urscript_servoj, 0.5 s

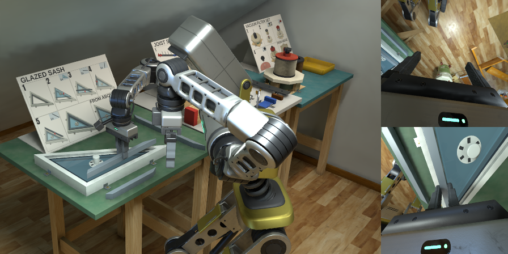R joints 97 45 -93 119 -84 91 29, 369 -150 76, -1 -2 -100, 71 -70 0, 16. L joints 10 128 36 121 -32 102 -133, 229 253 319, 0 0 -100, 0 100 0, 110. Torso joints 266. Base. Camera 290 1282 906, -10 -89 -45, -100 8 6
servoj([1.6894, 0.7835, -1.6163, 2.0787, -1.4697, 1.5831, 0.5015]) # right
rq_move(219) # right
servoj([0.1794, 2.2356, 0.6312, 2.1078, -0.5605, 1.7784, -2.3215]) # left
rq_move(0) # left
set_torso([0.266])
set_base([0.000, 0.000, 0.0000])

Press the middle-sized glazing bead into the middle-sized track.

servoj([1.6649, 0.7796, -1.6313, 2.0765, -1.5001, 1.5630, 0.5027]) # right
rq_move(254) # right
